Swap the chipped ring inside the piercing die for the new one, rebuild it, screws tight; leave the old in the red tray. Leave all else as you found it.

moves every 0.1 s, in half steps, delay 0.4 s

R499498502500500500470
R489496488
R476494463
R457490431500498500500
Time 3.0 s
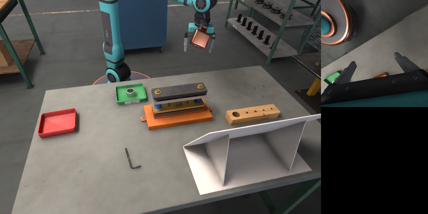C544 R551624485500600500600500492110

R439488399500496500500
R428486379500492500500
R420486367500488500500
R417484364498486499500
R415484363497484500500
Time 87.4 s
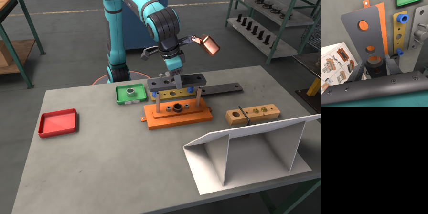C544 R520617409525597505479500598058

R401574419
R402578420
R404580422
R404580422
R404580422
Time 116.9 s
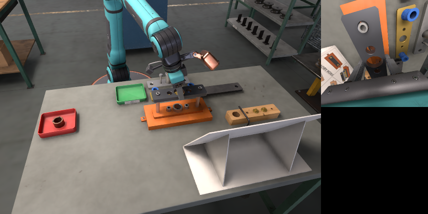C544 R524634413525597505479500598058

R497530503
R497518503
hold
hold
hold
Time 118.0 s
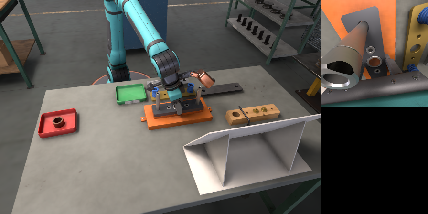C544 R524653413525597505479500598058

R497466503
R498448514499500502500
R498438536499500504500
R499442565498500509500
R499454595497500513500
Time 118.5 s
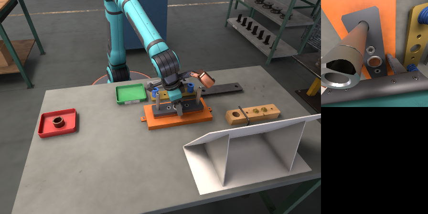C544 R524653413525597505479500598072

R500466616495500514500
R499474629497500516500
R499482629497500516500
R497494619498500514500
R498510594498500511500
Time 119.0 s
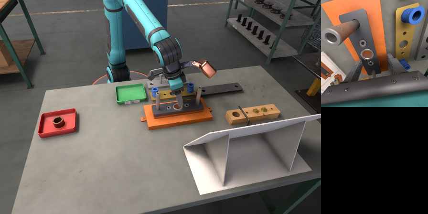C544 R524644420522597504479500598072

R497530561
R498536533
hold
hold
R499502504
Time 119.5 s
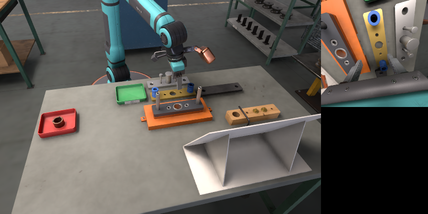C544 R525641443512599502479501598072

hold
hold
hold
R486510498
R476524497
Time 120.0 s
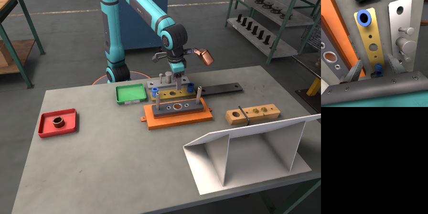C544 R525646447511599502479500598072

R474542496
R480554499
R490560499
R494562500
R496556502
R497544503
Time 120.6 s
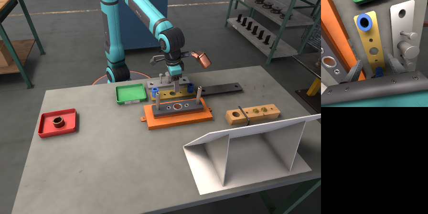C544 R522650446511599502479500598072

R497528503
hold
hold
hold
hold
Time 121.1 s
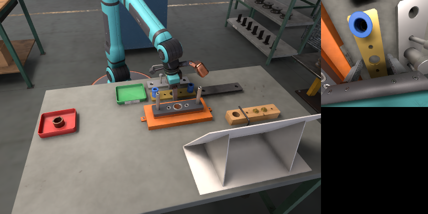C544 R521661446511599502479500598072

R499498502500500500460
R499498502500500500460
R499498502500500500460
R499498502500500500490
R499498502500500500490
R499498502500500500490
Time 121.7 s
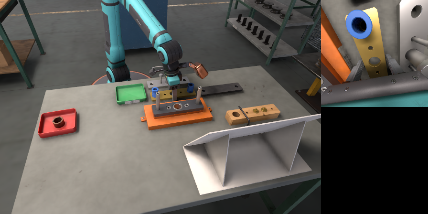C544 R521662446511599502479500598057

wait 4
R499484502
R498468499
R499438489
R501406474
R504382450
R507364431
R507360416
R508358409
R508364406
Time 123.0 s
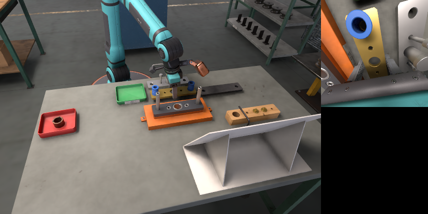C544 R521657445510599502479500598058

R507372403
R509400404
R508434409
R505482433
R503514457
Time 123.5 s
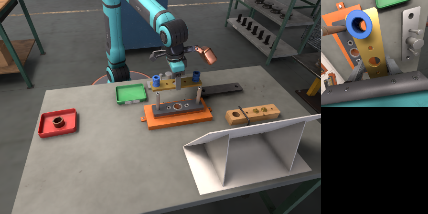C544 R523633430510599502479500598058

R500520482
hold
R497500500
hold
hold
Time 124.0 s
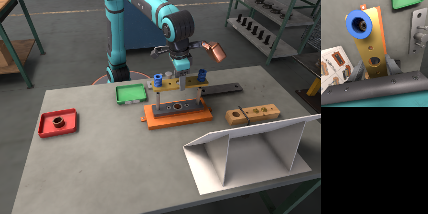C544 R524623414510599503479500598058

hold
R497498503
R499506502
R500520503
R499532502
R497550503
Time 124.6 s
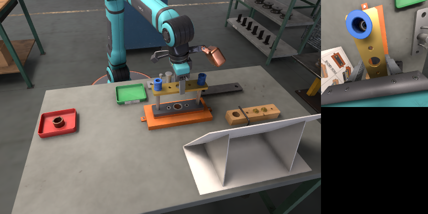C544 R524626413510599502479500598058

R497570503
R499582502
R497584503
R497570503
R497550503
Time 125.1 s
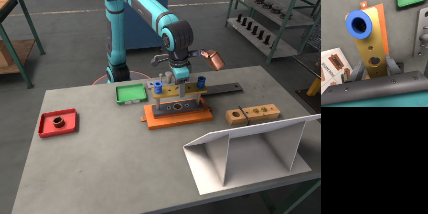C544 R524631413510599502479500598057

R499526502
hold
hold
hold
hold
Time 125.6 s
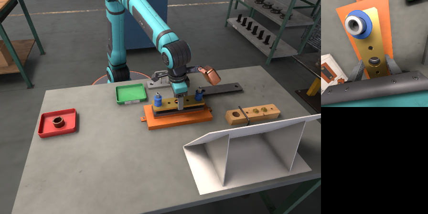C544 R524647413510599502479500598058

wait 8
R499496502500500500514
hold
hold
hold
R499496502
R497472503
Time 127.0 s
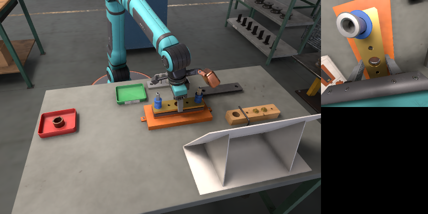C544 R524649413510599502479500598061

R497444503
R498410506499500502500
R496394517
R492408552499500504500
R488436590498500506500
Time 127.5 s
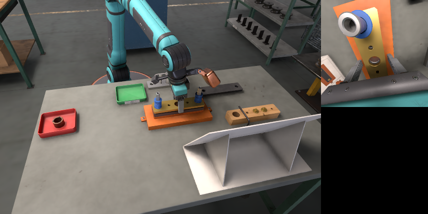C544 R525648413510599502479500598072

R485468624498500509500
R483488644498500509500
R481504653499500507500
R481512656500500506500
R480518655500500506500
